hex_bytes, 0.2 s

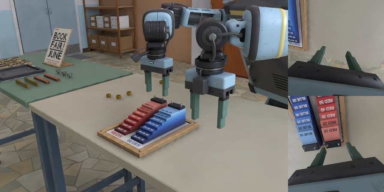R 32 325 970, -1 100 1, -73 -1 68, 66. L 146 298 652, -1 100 1, 68 1 -73, 66. Base. Camera 434, -2 33 94, 100 5 0

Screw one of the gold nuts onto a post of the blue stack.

74D99480381880555C66A80080080080080080066A800800800
